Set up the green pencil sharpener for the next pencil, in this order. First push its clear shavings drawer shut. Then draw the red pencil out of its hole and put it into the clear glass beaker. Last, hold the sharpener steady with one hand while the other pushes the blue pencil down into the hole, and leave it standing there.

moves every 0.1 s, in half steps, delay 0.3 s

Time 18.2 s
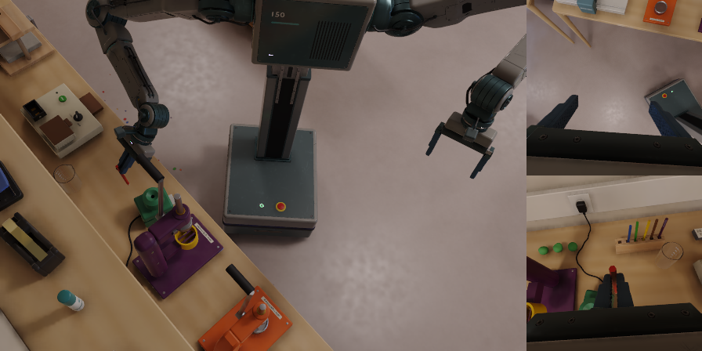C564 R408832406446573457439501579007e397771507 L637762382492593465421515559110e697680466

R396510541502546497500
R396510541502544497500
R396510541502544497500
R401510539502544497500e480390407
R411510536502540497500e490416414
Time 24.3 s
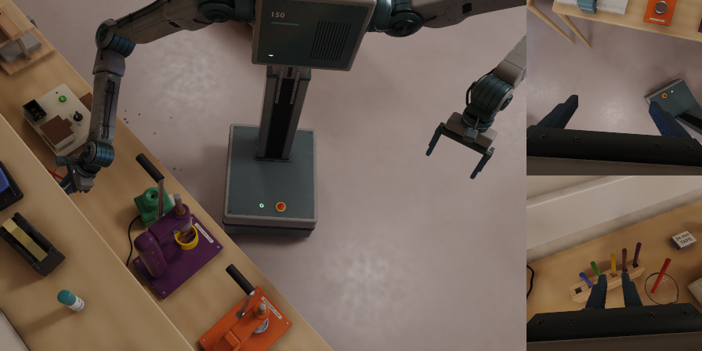C564 R364855395435570472459498591019e406789496 L637762381492594466421515559110e697680466

R520514475493472507500
R509506487495484504500
R503502495
hold
hold
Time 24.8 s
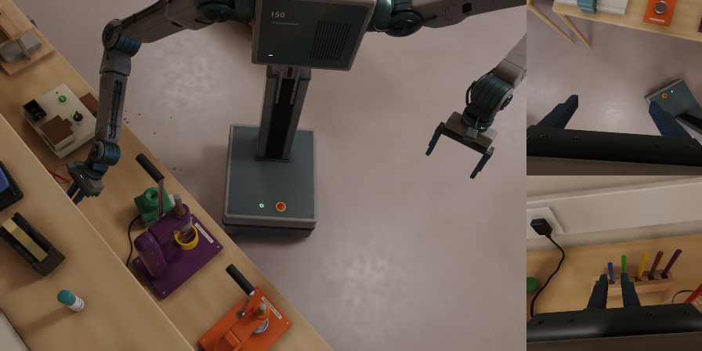C564 R369858387441562448433500575019e410793500 L637762382492594466421515559110e697680466

R501498503
R499500502
R494518494
R487536487498500499500
R483550482
R482552480497500498500
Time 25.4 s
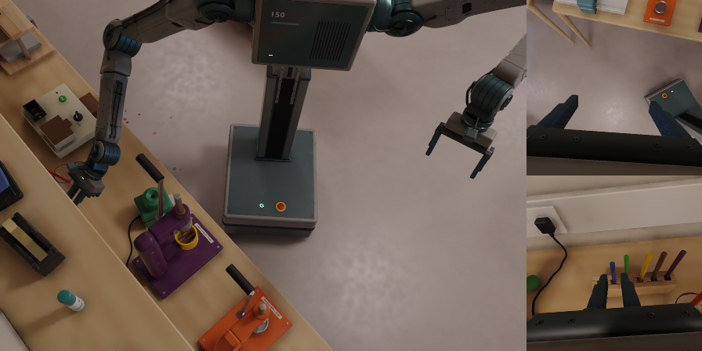C564 R369859386442561447432500573019e410793500 L637762382492594466421515559110e697680466

R483548482
R486540486
R488534489
R491530492
R494520494
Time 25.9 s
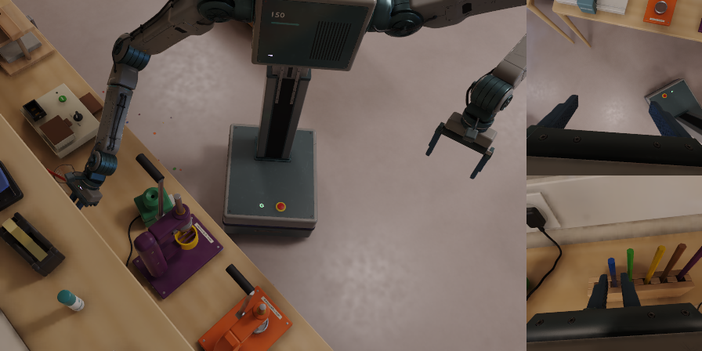C564 R366870382443561446432502573019e417801494 L637762381492594466421515559110e697680466

hold
hold
R501498503500500500481
hold
hold
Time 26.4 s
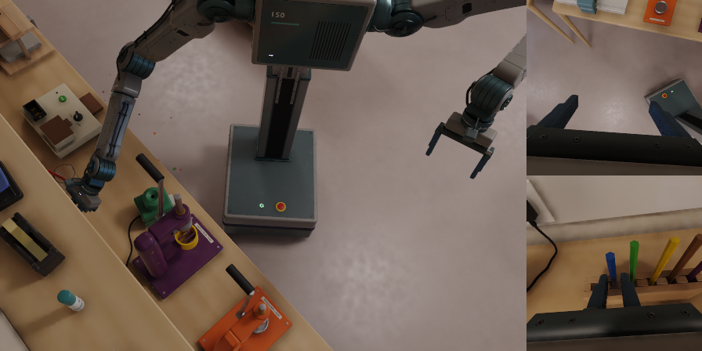C564 R364876380443561446432502573019e420805489 L637762382492594466421515559110e697680466

hold
hold
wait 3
R499470502 L499522502504492512494
R498446503 L498548499508484524484
R501430503 L497568501511480534500
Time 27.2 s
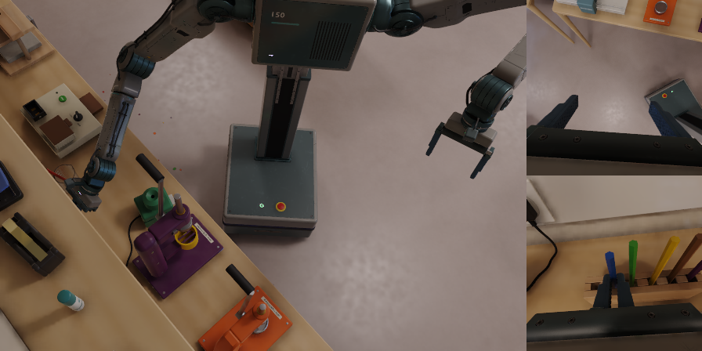C564 R364876380443561446432502573008e420805489 L637762382492594466421515559110e697680466

R504434505 L496574502510478536500
R503436502 L495574504511478537485
R506436509500498500500 L483584508515474539500
R515432517502492501500 L469598510520472545491
R537440527503484502500 L459602514523470544500
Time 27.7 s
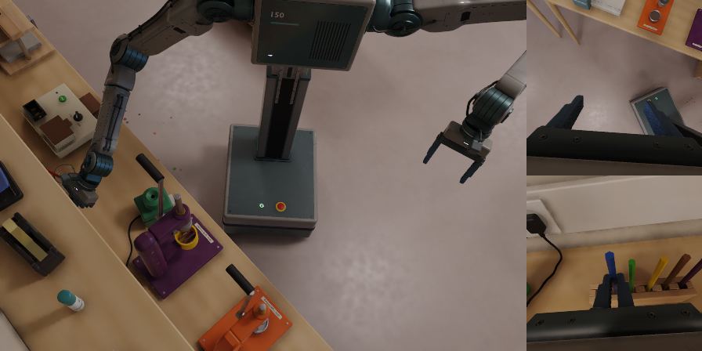C564 R364866380443561446432502573008e415800493 L636772381479593469414497551094e705702466

R559456530507474504500 L456594516523472542500
R580468532508468506500 L457586510522474539492
R599466525507462507500 L472588491523468537500
R613462518509456508500 L487594465525460538496
R623458511510452509500 L505594438527456535500
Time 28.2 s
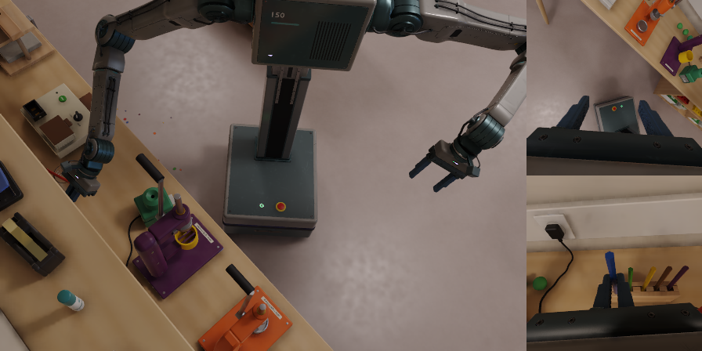C564 R370853384447562442426499568008e405787500 L629793383455586476412462529076e707745470

R626458510510450509500 L519590421528456531495
R628458511510450509500 L523586412530456527500
R629458512510448509500 L519586414533458527496
R629460512512448508500 L507588418534462528500
R629462512512448508500 L489590423536468529496
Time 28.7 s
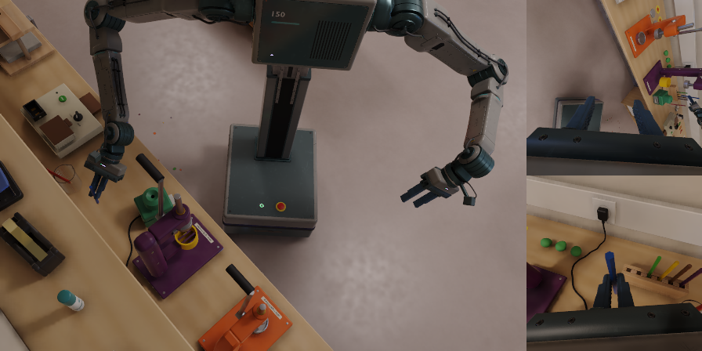C564 R394845388463563432409490540008e399775507 L627814374439576476423436494059e690785472

R630468511510448509500 L466588429538472530500
R631474509510448509500 L446586437540478530497
R634484506509456508500 L425578447542484531500
R631494502506464506500 L409570456540490530497
R629506498503478502500 L398558465539494528500
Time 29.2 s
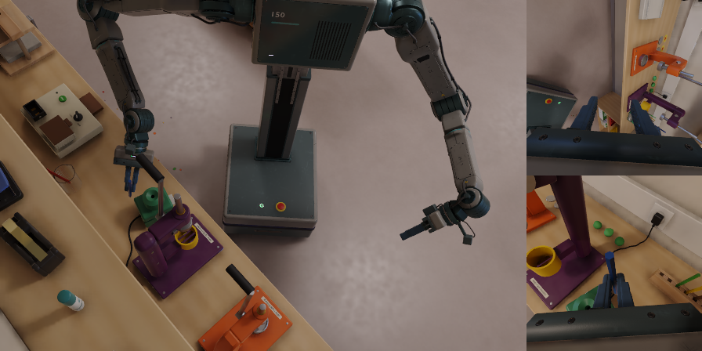C564 R426836391489568428402480496008e398772509 L626836354428566478449428453048e662809454

R626512496502488501500 L393548473535498526497
R624522492 L385536481535502523500
R623530489 L379528486533506522500
R619538484 L376518491532510521500
R617542477500498500500 L372514496532512521495
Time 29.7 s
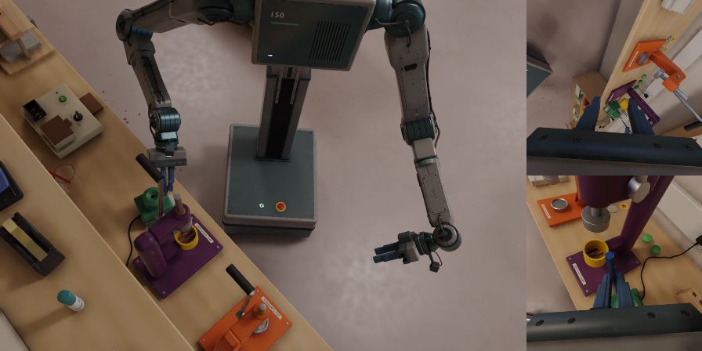C564 R452837390501571430406477476008e422800515 L607850345416554491466436431042e643815440

R614542466 L372506500531512518500
R611542457500496500500 L370498507529514517500
R604538449505482503500 L370490514529516515500
R595534446508464506500 L370486518529518515496
R585532439510450509500 L372480522527520513500
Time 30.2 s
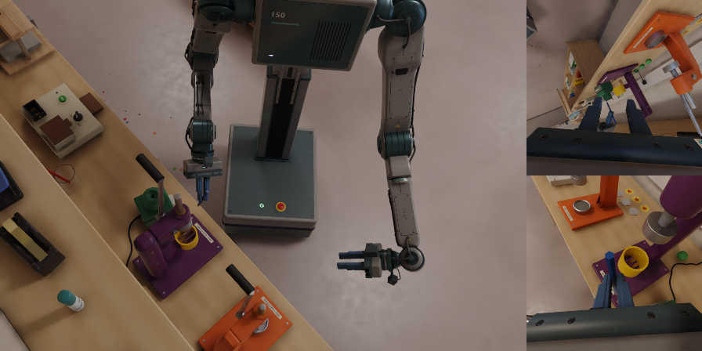C564 R478845386501571430406477475008e475824513 L579855343408539509471450418037e623815426

R575530435510446509500 L371476527525522512500
R569528430510446509500 L375470532525522512500
R561524430510450509500 L379466537524524511496
R550518440510458507500 L386462541522524510500
R537512455508468506500 L393462544520524509500
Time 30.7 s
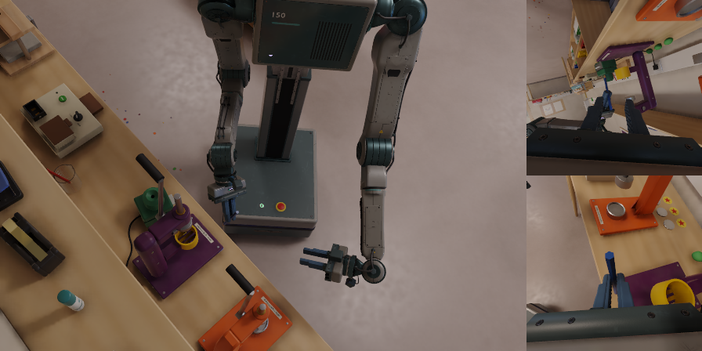C564 R499854372515576436417474450008e498827496 L550852347408524529464465414033e604810417

R521506476505482503500 L414466538517520507500
L437474530514514505500
L463482519508508503500
R502496501
R502496501
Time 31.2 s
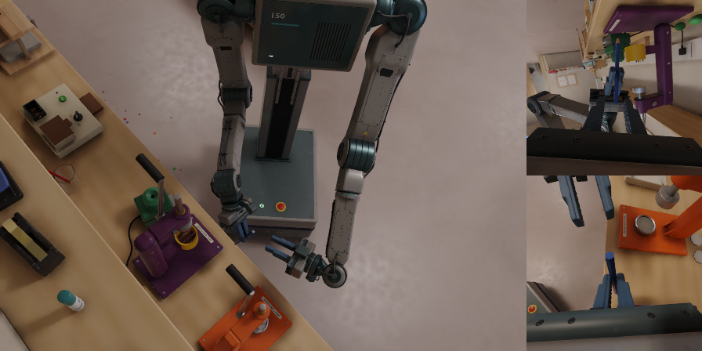C564 R510858360528581448437475426008e500828478 L525845355413510548451477416029e588803410

hold
hold
hold
hold
L501496506
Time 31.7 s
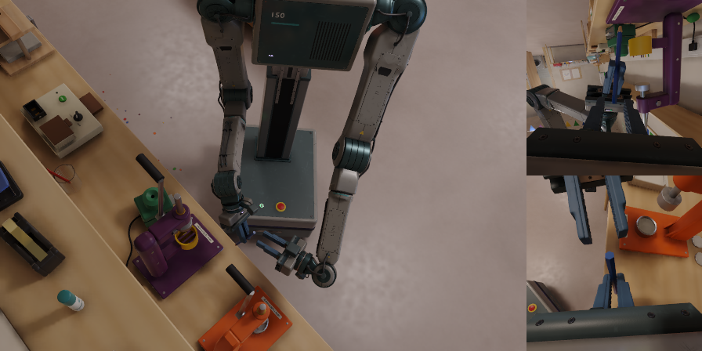C564 R510858359528581449438475426008e500828477 L520844357415508552448479417029e585801409

L501494506
hold
hold
hold
L487496513
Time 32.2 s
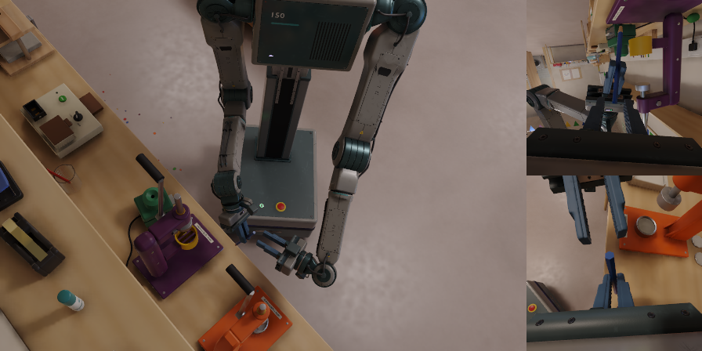C564 R510858359528581449437475426008e500828477 L521843357415508552448479417029e585802410

L472498520
L466498525
L467498524
L472498520
L477500516
L485500512
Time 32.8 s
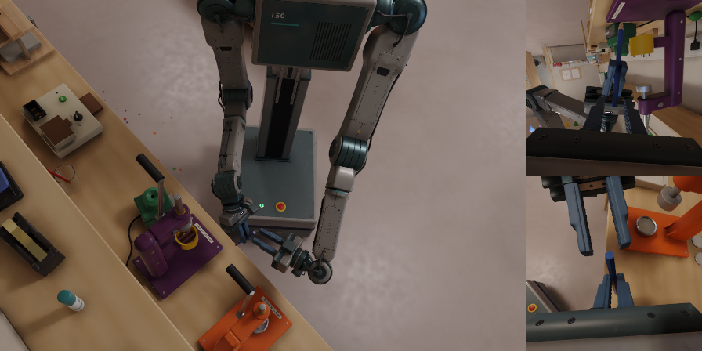C564 R510858359528581449437475426008e500828477 L517843359415508552448479417029e583804413

hold
hold
L501496503500500500471
hold
hold
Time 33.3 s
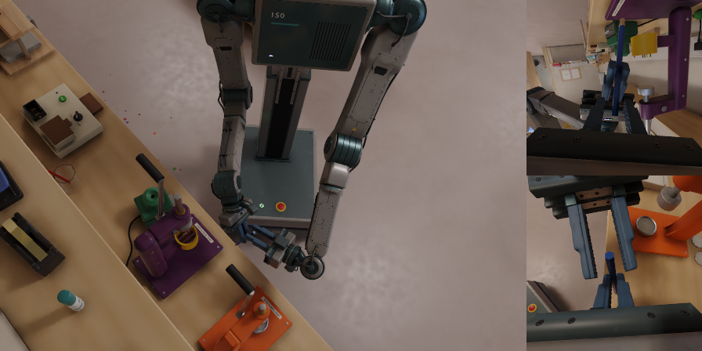C564 R510858359528581449437475426008e500828477 L512844362415508552448479417029e580805415

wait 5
R500498500500500500518
hold
hold
hold
hold
